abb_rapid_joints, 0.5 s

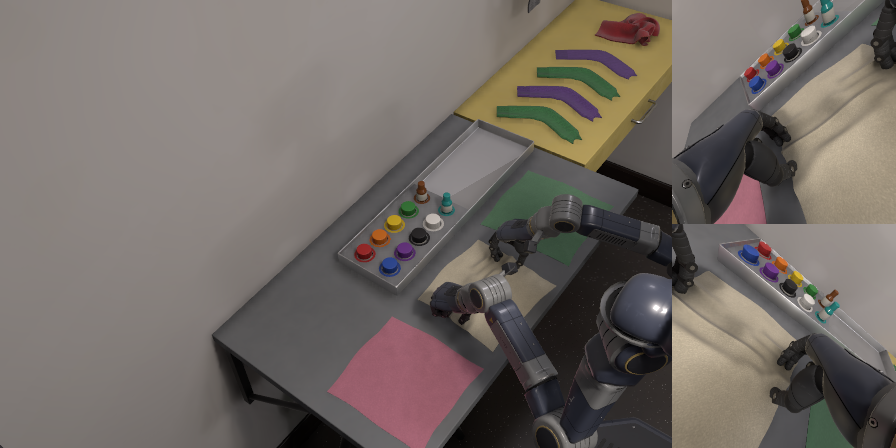R joints 42 15 -65 102 0 -73 27, 480 -107 815, 0 5 -100, 100 3 1, 36, tips 15 21 124, 24 71 126, 6 72 125, -10 41 64, -21 39 58. L joints 41 18 -64 100 7 -71 20, 492 109 815, 0 -5 -100, -99 13 -1, 31, tips 15 -26 124, 24 -71 125, 6 -72 125, -10 -40 64, -22 -39 58. Torso joints 582. Base. Camera -64 961 2207, 51 -47 -72, -76 -65 -11
T_ROB_R: MoveAbsJ [41.5,14.7,-65.2,102.2,0.4,-73.0,26.7], vmax, fine, tool0;
T_ROB_R: g_MoveTo 35.5;
T_ROB_R: Set_thumb [15.4,21.2,124.0];
T_ROB_R: Set_index [23.6,71.4,125.6];
T_ROB_R: Set_middle [6.3,72.0,124.8];
T_ROB_R: Set_ring [-9.8,40.8,64.2];
T_ROB_R: Set_little [-20.9,39.0,58.1];
T_ROB_L: MoveAbsJ [41.4,17.8,-63.7,99.9,7.1,-71.0,19.7], vmax, fine, tool0;
T_ROB_L: g_MoveTo 30.8;
T_ROB_L: Set_thumb [15.5,-25.5,124.0];
T_ROB_L: Set_index [23.9,-70.8,125.2];
T_ROB_L: Set_middle [6.2,-72.0,125.1];
T_ROB_L: Set_ring [-9.6,-40.0,64.1];
T_ROB_L: Set_little [-21.7,-38.9,58.1];
Set_torso [581.8];
Set_base [0.0,0.0,0.0];

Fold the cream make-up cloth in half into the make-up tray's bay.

T_ROB_R: MoveAbsJ [40.8,15.7,-64.7,103.5,1.0,-75.0,27.1], vmax, fine, tool0;
T_ROB_R: g_MoveTo 53.5;
T_ROB_R: Set_thumb [15.3,9.1,124.9];
T_ROB_R: Set_index [23.6,84.3,125.6];
T_ROB_R: Set_middle [6.3,84.2,125.5];
T_ROB_R: Set_ring [-9.8,39.8,65.3];
T_ROB_R: Set_little [-20.9,38.9,59.2];
T_ROB_L: MoveAbsJ [40.5,18.9,-63.1,101.2,7.8,-73.3,20.4], vmax, fine, tool0;
T_ROB_L: g_MoveTo 52.2;
T_ROB_L: Set_thumb [15.4,-10.0,124.7];
T_ROB_L: Set_index [23.9,-84.4,125.7];
T_ROB_L: Set_middle [6.2,-84.1,125.7];
T_ROB_L: Set_ring [-9.7,-40.0,64.7];
T_ROB_L: Set_little [-21.1,-38.9,58.7];
Set_base [0.2,0.0,0.0];
